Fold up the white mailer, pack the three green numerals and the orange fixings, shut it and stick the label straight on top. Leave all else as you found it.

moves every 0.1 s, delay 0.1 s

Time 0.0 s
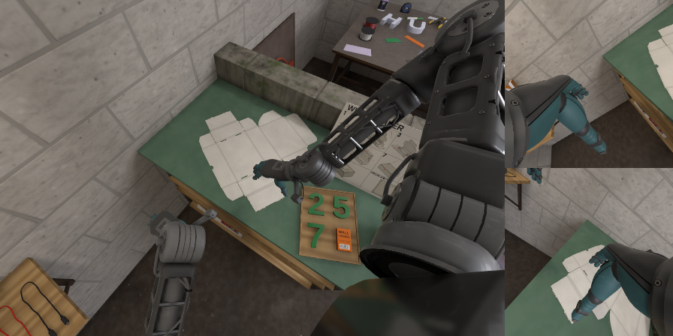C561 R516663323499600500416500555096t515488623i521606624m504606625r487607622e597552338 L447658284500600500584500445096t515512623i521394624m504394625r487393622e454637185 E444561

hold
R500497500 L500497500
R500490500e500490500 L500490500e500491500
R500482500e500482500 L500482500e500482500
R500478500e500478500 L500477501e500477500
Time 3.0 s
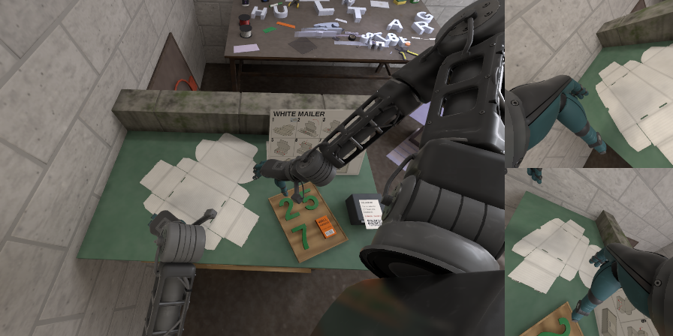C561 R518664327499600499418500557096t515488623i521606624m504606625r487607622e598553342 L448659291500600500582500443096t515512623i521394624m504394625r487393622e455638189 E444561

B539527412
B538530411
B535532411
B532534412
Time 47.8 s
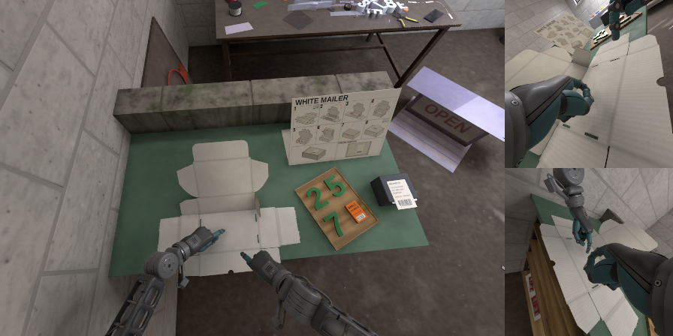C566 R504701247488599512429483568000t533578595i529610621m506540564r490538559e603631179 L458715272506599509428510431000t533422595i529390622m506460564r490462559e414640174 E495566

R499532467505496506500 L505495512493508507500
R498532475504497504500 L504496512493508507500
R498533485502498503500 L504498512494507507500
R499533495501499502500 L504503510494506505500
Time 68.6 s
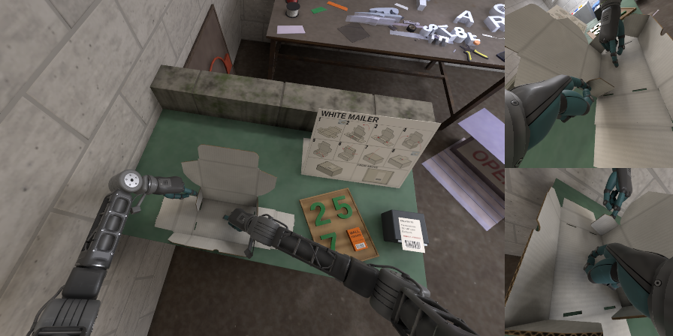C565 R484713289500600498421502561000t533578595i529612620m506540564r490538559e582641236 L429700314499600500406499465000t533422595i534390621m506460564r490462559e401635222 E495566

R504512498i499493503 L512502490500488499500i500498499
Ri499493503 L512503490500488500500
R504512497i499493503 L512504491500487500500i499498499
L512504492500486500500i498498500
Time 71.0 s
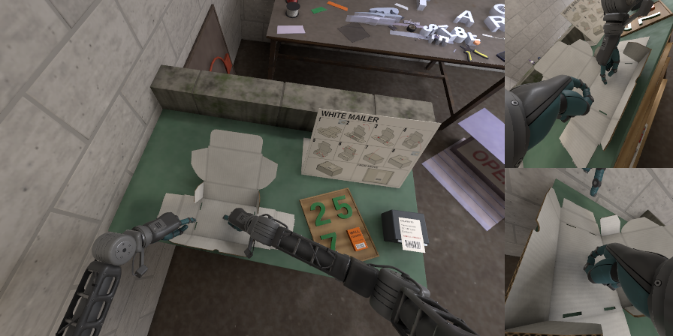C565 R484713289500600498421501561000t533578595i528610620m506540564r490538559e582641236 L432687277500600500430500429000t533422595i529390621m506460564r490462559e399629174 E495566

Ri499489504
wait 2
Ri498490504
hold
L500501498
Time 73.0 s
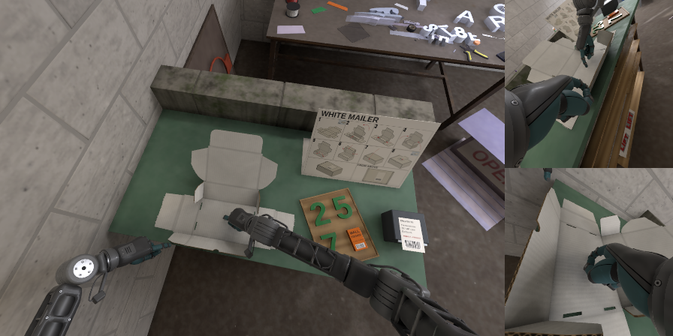C565 R484713289500600498421501561000t533578595i529610621m506540564r490538559e582641236 L409699263501600500418501442000t533422595i529390621m506460564r490462559e390619169 E495566

Ri499490503 L502522513
L504512516
Ri499489504 L504498521499504502500
L505488525498509503500
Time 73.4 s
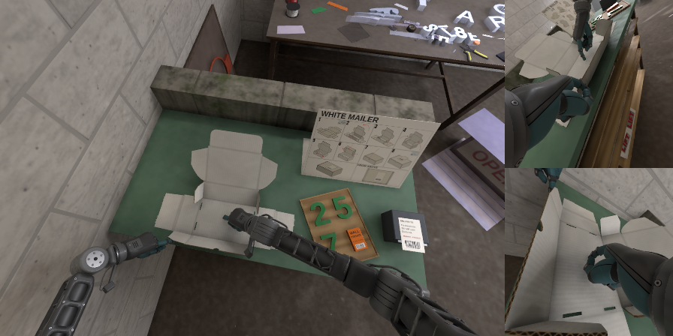C565 R484713289500600498421501561000t533578595i529610621m506540564r490538559e582641236 L409708268501600500418501443000t533422595i529390621m506460564r490462559e392625176 E495566

L507482526498511504500
Ri498490504 L512482523498510504500
L518484519498510504500
L522486517498511503500
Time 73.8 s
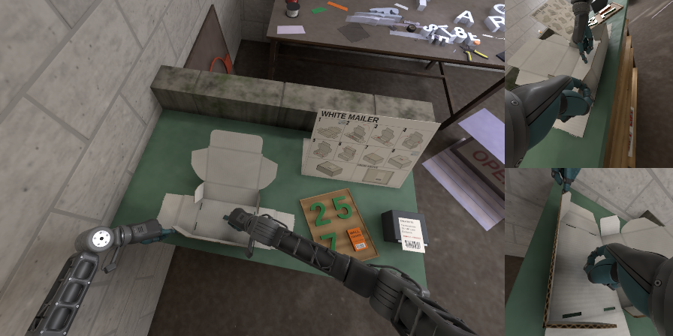C565 R484713289500600498421501561000t533578595i529610622m506540564r490538559e582641236 L413702279494600497410494456000t533422595i529391622m506460564r490462559e388626189 E495566

L524488512499511503500
L525491507499510504500
L526494501499510504500i500497499
Ri499491503 L526497498499510503500
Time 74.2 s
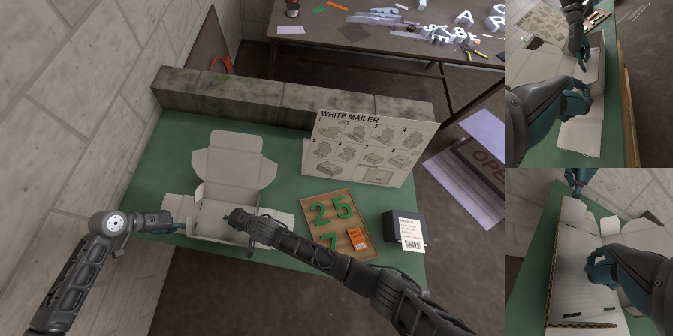C565 R484713289500600498421501561000t533578595i528610622m506540564r490538559e582641236 L422697284488599497405488470000t533422595i528392622m506460564r490462559e388628197 E495566

Ri499492502 L524500495499510503500i501496499
L521502492499509503500e506506505
Ri499491502 L517504490499508503500
L514505489499507502500i501497499
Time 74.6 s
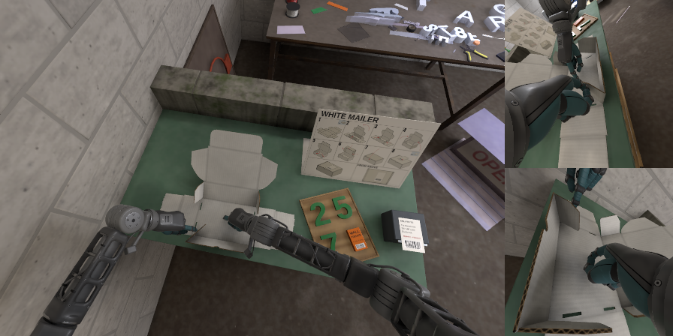C565 R484713289500600498421501561000t533578595i529610621m506540564r490538559e582641236 L431697282483599498403483483000t533422595i529389621m506460564r490462559e390630199 E495566

L509506490499507502500
Ri498490504 L507506491500506502500i501497499
Ri498490504 L504505493500504502500i501498499
L502501494i501499499
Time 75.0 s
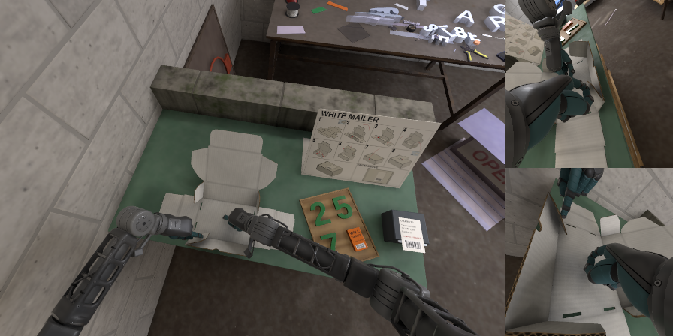C565 R484713289500600498421501561000t533578595i529610621m506540564r490538559e582641236 L435699279480598499402480492000t533422595i529386621m506460564r490462559e391630199 E495566

L500487497i501500499
L499475497500499499500i501501500
L494477487501493496500i500503500
L489487476501486493500i500504501
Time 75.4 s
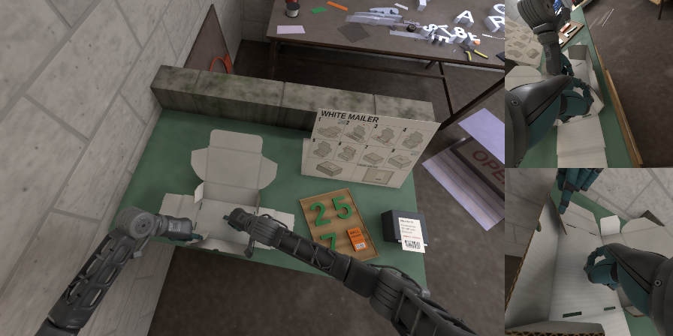C565 R484713289500600498421501561000t533578595i529610622m506540564r490538559e582641236 L435693277480598499402480492000t533422595i530387620m506460564r490462559e387627196 E495566

L486494468501483492500i499503501e493482453
L486498471502483492500e498483453
L488509474502485492500e504487460
L490521479502488493500e509493470
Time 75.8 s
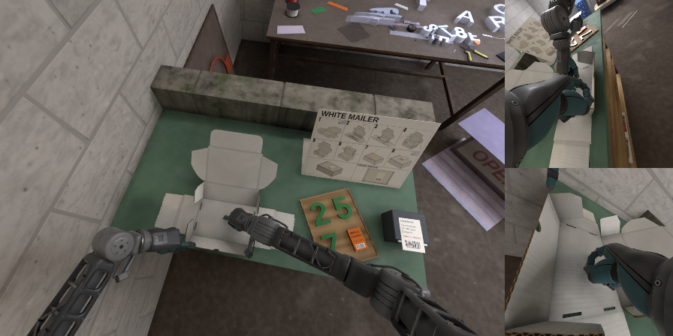C565 R484713289500600498421501561000t533578595i529610622m506540564r490538559e583641236 L430691266492600498405492469000t533422595i529390621m506460564r490462559e386620177 E495566

L493536486501491494500e514503482
L495543492501494496500e516510494
Ri499490503 L499528503501497498500
L502506513
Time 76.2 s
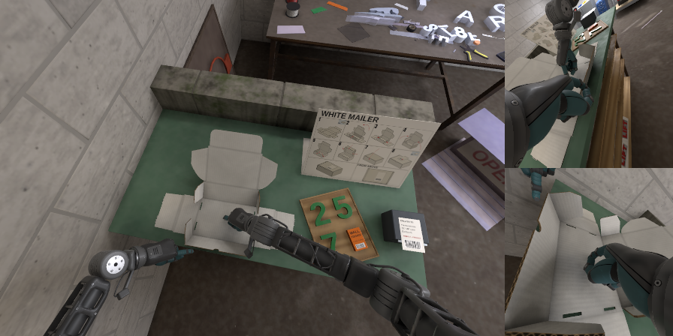C565 R484713289500600498421501561000t533578595i529610622m506540564r490538559e582640236 L428705261500600499409500458000t533422595i529391621m506460564r490462559e391623173 E495566

L503491521
L503488522
Ri499490502 L503489520
L503492517
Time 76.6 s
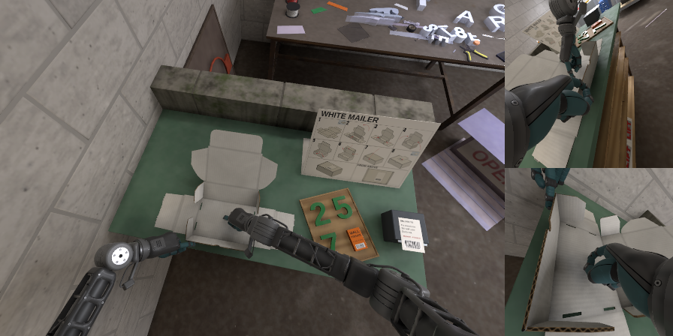C565 R484713289500600498421501561000t533578595i529610621m506540564r490538559e582641236 L429703269500600500409500458000t533422595i529391621m506460564r490462559e391626180 E495566

L503495513i499500500
Ri498489503 L501498508
L492501496
L485500485i499499500
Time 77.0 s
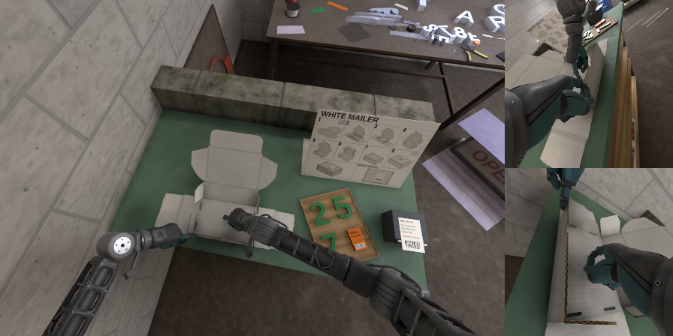C565 R484713290500600498421501561000t533578595i529610620m506540564r490538559e582641236 L430701274500600500409500458000t533422595i529392621m506460564r490462559e391627183 E495566

L494486486500501501500
Ri498489504 L509470494499503501500i500499500
Ri499489504 L518460500499504502500e492494501
L517462500499503502500
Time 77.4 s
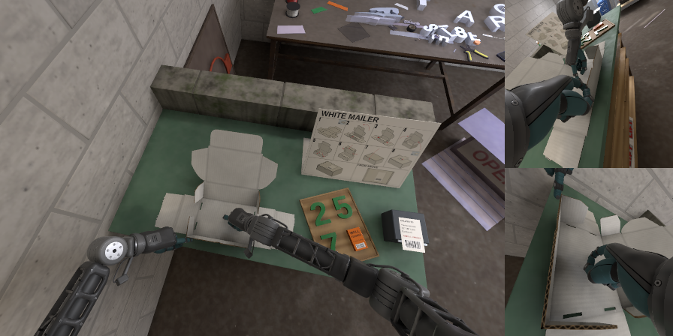C565 R484713290500600498421501561000t533578595i529610621m506540564r490538559e582641236 L429693270499600499408499460000t533422595i528390621m506460564r490462559e387622180 E495566

Ri498489504 L511476499499502501500
hold
Ri499489504 L500499499
hold
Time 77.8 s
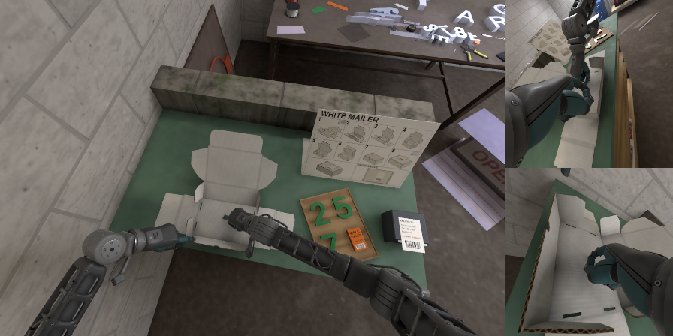C565 R484713289500600498421501561000t533578595i529610621m506540564r490538559e582641236 L433684270497600499407497463000t533422595i528390621m506460564r490462559e386621180 E495566

R505510497 L503500502
R504497497496500492500 L515502514500501501500
R503481497496500491500 L529503527499502502500
R503469499497499493500 L537503535499503503500
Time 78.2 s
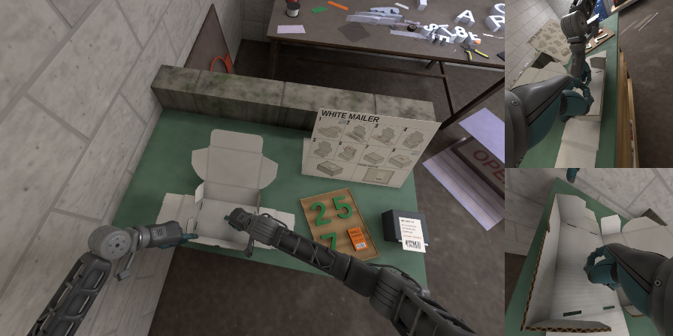C565 R485710288505600496421507561000t533578595i528601624m506540564r490538559e582640237 L438685276496600498407495464000t533422595i528390621m506460564r490462559e388626187 E495566

R502465501498497496500i500504499 L537504536499504502500
R505470499498494497500i501508498 L532509533499503502500e526522539
R508473498499492498500i501508497 L527517530500502502500
R511478496499490500500i501505498 L520527526
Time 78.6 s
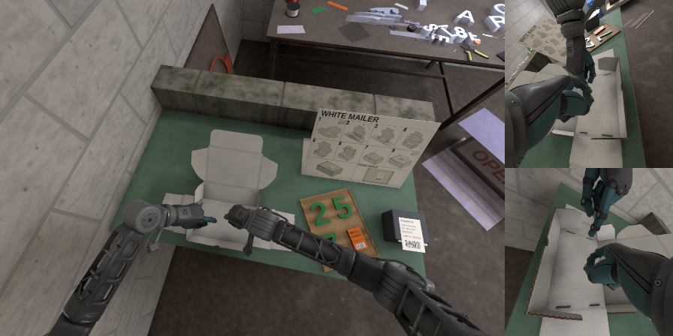C565 R487697288510599495417511555000t533578595i529607623m506540564r490538559e586638241 L452689289492600497406492468000t533422595i528390621m506460564r490462559e398635204 E495566

R514481496499488502500 L512535522500501500500
R515483495500487503500 L506538516500501500500
R516484495500486503500 L503537512
R515484495500486502500 L501533507
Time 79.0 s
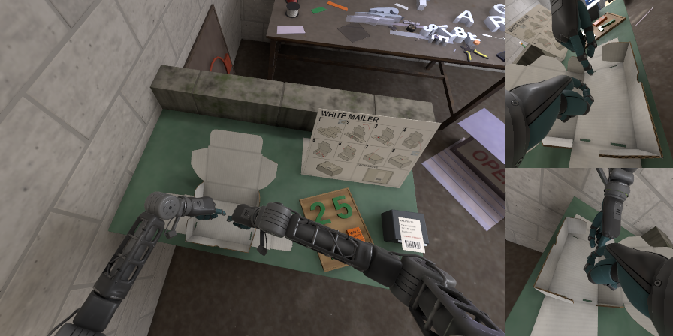C565 R493689286507600497408508539000t533578595i529610622m506540564r490538559e596633244 L455704297492600497405491469000t533422595i528390621m506460564r490462559e405638212 E495566

R514485496500487502500 L500526504
R509490497500492502500 L500514502
L500505500
R500500500499500500500
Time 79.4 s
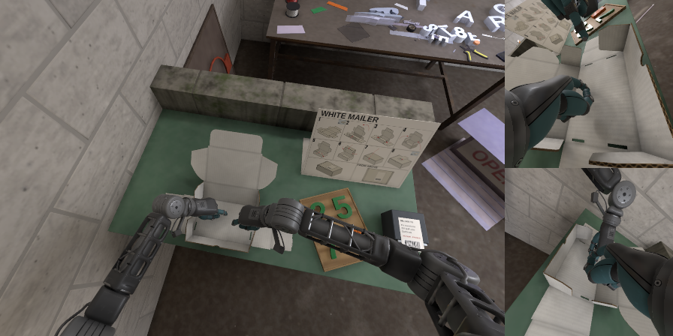C565 R497685285505600498404506527000t533578595i529610622m506540564r490538559e601629246 L455711298492600497405491469000t533422595i528390621m506460564r490462559e407639213 E495566

hold
hold
hold
hold
hold
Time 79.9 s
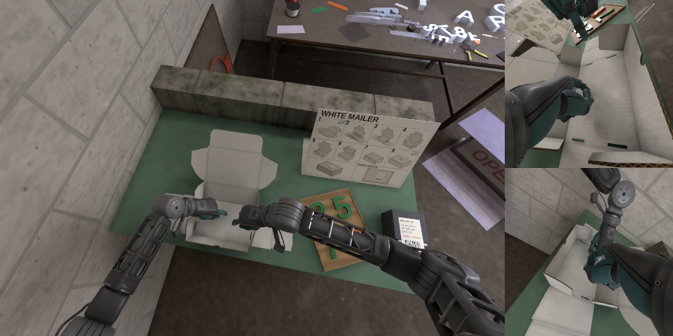C565 R497685285505600497404506527000t533578595i529610622m506540564r490538559e601629246 L455711298492600497405491469000t533422595i528390621m506460564r490462559e408639213 E495566

L500500501
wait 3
L500501500
L500506500
L500511500
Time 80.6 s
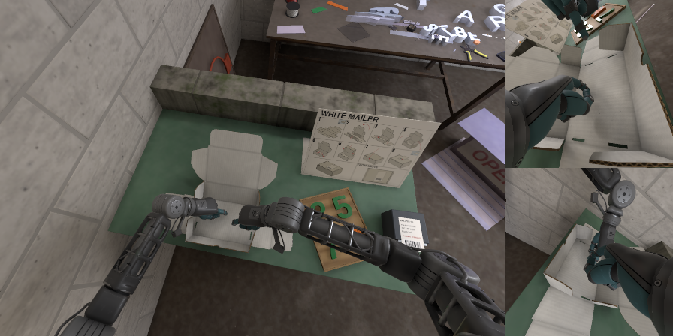C565 R497685285505600497404506527000t533578595i529610622m506540564r490538559e601629246 L455711298492600497405491469000t533422595i528390621m506460564r490462559e408639213 E495566

L499513499
L498513499
L498513497
L499510496
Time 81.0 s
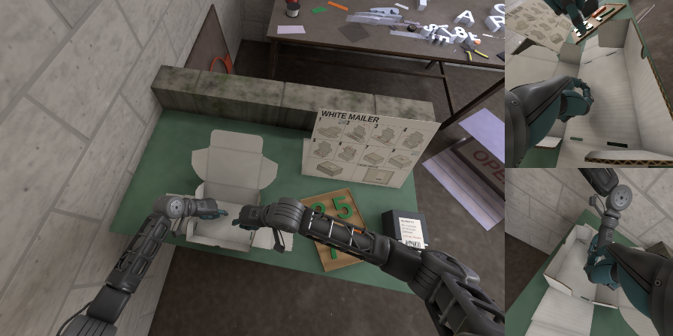C565 R497685285505600497404506527000t533578595i529610622m506540564r490538559e601629246 L454714299495600498405494469000t533422595i531388620m506460564r490462559e408639214 E495566

L500508496i497504502
L500508496
L500508497i497505502
Li497506503
L500508497i496507503
Li496508503
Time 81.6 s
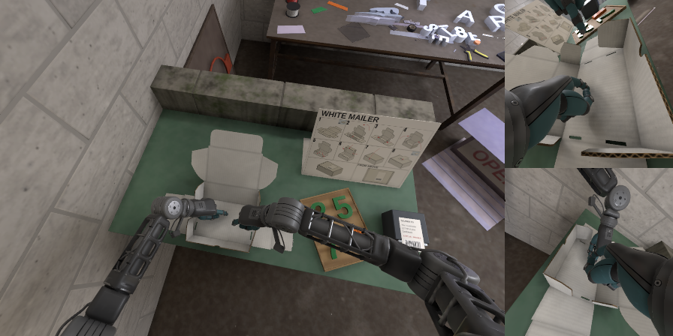C565 R497685285505600497404506527000t533578595i529610622m506540564r490538559e601629246 L454714298496600498405496469000t533422595i530387620m506460564r490462559e408639213 E495566

Li496507503
Rt500494507i498500500m500500501 Li496508503
Rt497473523i493499501m500501504r500500501 Li496508503
Rt490439531i490497502m500502507r500501504
Rt485425520i491496502m501501506r500502506 Li496509503
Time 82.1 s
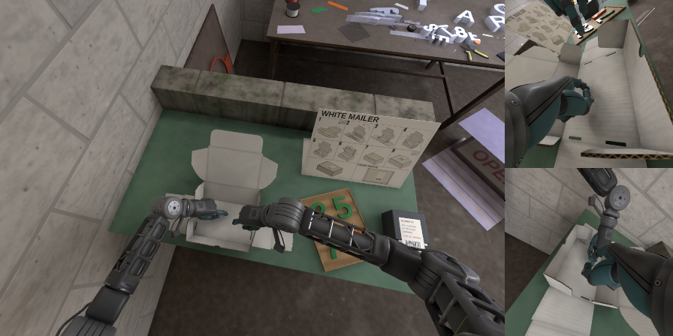C565 R497685285505600497404506527000t532561612i524609622m506541566r490538559e601629246 L454714298496600498405496469000t533422595i529388620m506460564r490462559e408639213 E495566

Rt486441505i493497501m500503507r500502506 Li496510503
Rt491466496
Li496511503
Li496511504
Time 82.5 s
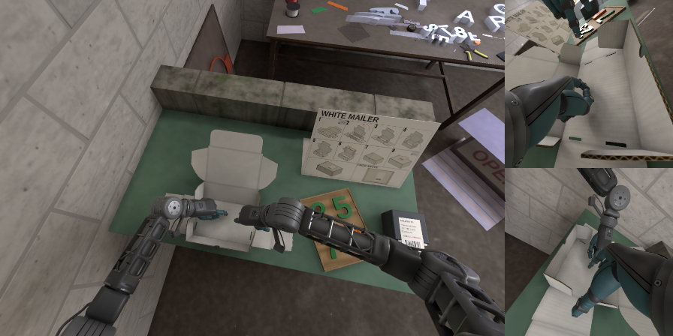C565 R497685285505600497404506527071t516490624i515606624m506544574r490540566e601629246 L455714298496600498405496469000t533422595i529388620m506460564r490462559e408639213 E495566

R501500503t500508501i500494502
R505501520499498502500t500516501i500488502
R510501539498497503500i500488501 Li496512504
R513502549498496504500t500511500i500489500 L498509498
